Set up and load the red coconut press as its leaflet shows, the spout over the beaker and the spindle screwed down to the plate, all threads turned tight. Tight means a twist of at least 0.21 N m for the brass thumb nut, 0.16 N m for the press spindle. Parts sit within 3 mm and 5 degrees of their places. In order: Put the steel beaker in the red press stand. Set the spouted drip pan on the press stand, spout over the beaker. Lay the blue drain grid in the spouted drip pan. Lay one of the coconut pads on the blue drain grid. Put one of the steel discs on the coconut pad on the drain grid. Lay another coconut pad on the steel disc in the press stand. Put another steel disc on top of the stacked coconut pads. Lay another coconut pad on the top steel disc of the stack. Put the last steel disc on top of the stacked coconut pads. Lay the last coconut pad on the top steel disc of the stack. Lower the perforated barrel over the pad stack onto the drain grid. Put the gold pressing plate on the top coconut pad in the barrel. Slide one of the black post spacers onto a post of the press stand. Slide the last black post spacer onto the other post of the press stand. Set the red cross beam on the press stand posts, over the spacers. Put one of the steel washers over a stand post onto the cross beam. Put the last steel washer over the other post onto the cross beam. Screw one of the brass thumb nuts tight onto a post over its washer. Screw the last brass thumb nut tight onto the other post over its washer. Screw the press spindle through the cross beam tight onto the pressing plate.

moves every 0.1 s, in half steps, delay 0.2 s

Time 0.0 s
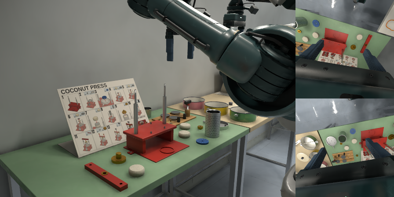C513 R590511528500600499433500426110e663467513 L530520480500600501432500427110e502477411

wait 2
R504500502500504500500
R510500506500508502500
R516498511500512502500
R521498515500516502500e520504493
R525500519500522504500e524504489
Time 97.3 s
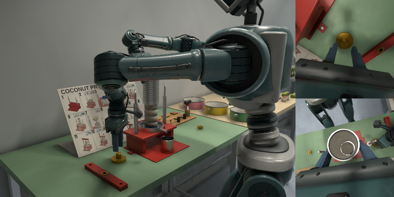C513 R504547524541581458429499429070e549512577 L471607487500600501473501404038e477521418

R500550500
R500556500
R500556500
R500554500
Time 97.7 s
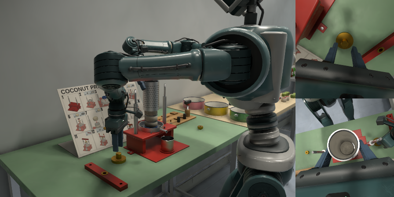C513 R504555524541581458429499429070e549516578 L471607487500600501473501404038e477521418

R500554500
R500550502e502514500
R500542500e500514498
R500530500e500512498
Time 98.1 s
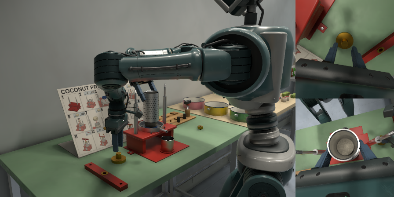C513 R504568524541581458429499429070e549523578 L471607487500600501473501404038e477521418

R500520500
R500508500
hold
R500500500
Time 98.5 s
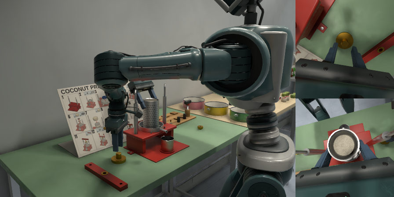C513 R504575524541581458429499429070e549525577 L471606487500600501473501404038e477521418

hold
R500502500500500500510
hold
hold
hold
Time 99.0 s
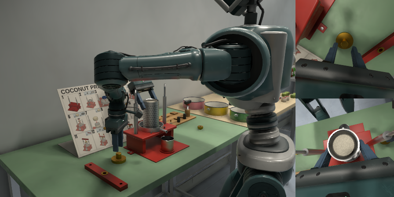C513 R504575524541581458429499429077e549525577 L471607487500600501473501404038e477521418

R500496500
R500484500
R500466500
R498448500
R494438502
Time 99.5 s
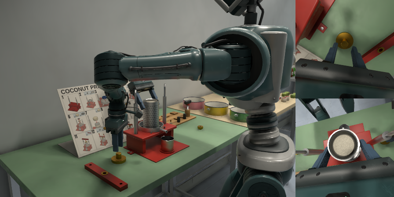C513 R504574524541581458429499429080e549525577 L471607487500600501473501404038e477521418

R485444515502502500500
R482460535504504502500
R499492564506508506500
R522520589512512510488
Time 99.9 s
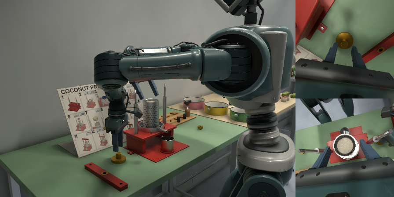C513 R502563525541581458429500430080e549519577 L471606487500600501473501404038e477521418

R542540602517518515500
R548550602521522517483e596500560
R552556600525526517500e606500555
R552558598527528517488e606502545
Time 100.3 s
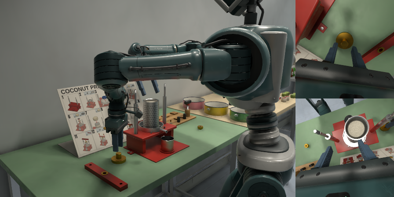C513 R506565542531587462423500437068e560519586 L471607487500600501473501404038e477521418

R554560596527528517500
R556560596529528515487
R560562595529526513500
R560562593528524511491
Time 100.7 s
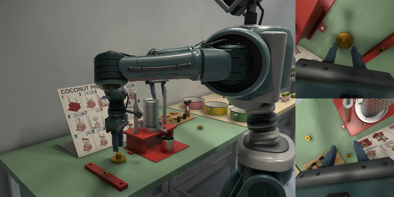C513 R517577564513596475411500453047e582519596 L471606487500600501473501404038e477521418

R564564591524522509500
R566566587520518505500
R565564577512510503500
R561560565
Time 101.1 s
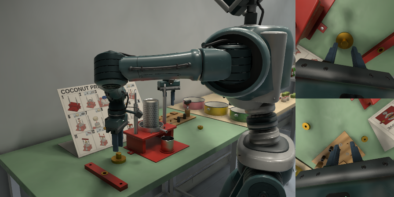C513 R530591584501600494404499471030e602521599 L471606487500600501473501404038e477521418

R544548542502500500500
R525534523
R510518508
hold
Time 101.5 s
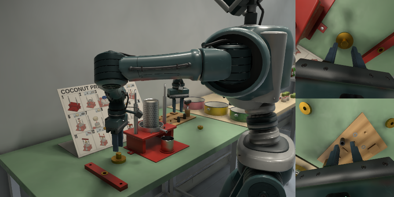C513 R542604597500600499403500475030e613523598 L471606487500600501473501404038e477521418

hold
hold
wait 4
L500508500
L500520500
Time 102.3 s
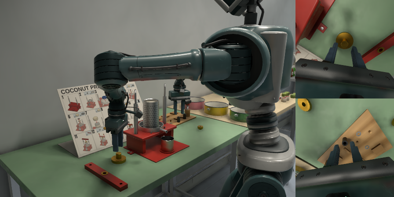C513 R544606598500600499403500475030e613523598 L471607487500600501473501404038e477521418

L500532500
L502538500
L502534500500498500500
L500524500
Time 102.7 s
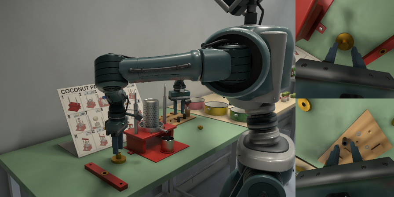C513 R543606598500600499403500475030e613523598 L471610487500600501473501404038e477523419

L500512500
hold
hold
L500500500500500500475
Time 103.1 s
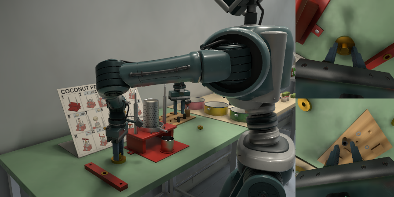C513 R543606598500600499403500475030e613523598 L471616487500600501474501403038e477526420

hold
hold
hold
hold
hold
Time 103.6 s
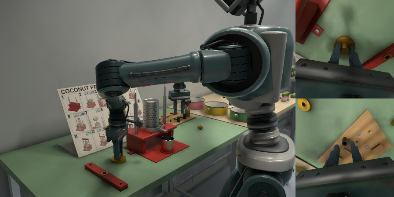C513 R543606598500600499403500475030e613523598 L471616487500600501474501403021e477526420

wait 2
L500482500
L504460500
R500498500 L514424501500502500500
L530396501500504500500
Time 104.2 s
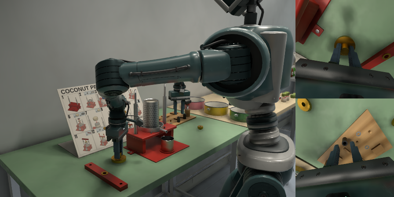C513 R543606598500600499403500475030e613523598 L471614487500600501474501403021e477526419

L548384502500508500500e499434480
L566384505500512500500e502430490
L578394507500514500500e504440498
L588400512500514500500e508446510
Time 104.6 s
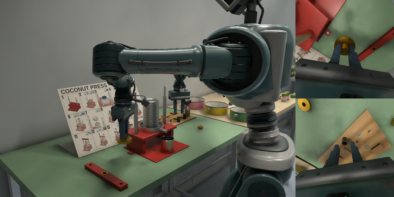C513 R543605598500600499403500475030e613522598 L479592487500600501470501405021e477515415

L589402522500514500500e509444526
L593408530500516498500e512448545
L588412548500516498500e515450563
R500502500 L577424565500514500500e519458579
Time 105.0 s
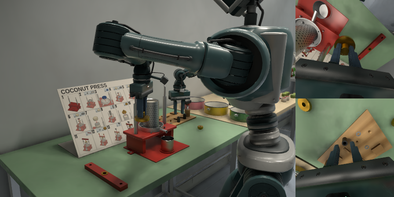C513 R543606598500600499403500475030e613523598 L498571490499600501460501408021e478503417

L548442590500512500500e524472595
L517462611500508500500e528490601
L481486613500504500500e526508589
L460504600e525518577
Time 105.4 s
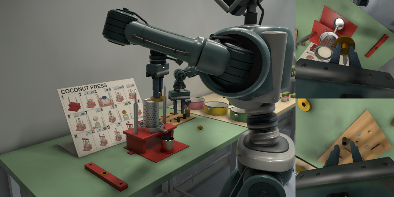C513 R543606598500600499403500475030e613523598 L511557506500600500451500413021e482494434

L463518567502502500500e516520551
L477526535e507518526
L490518512
hold
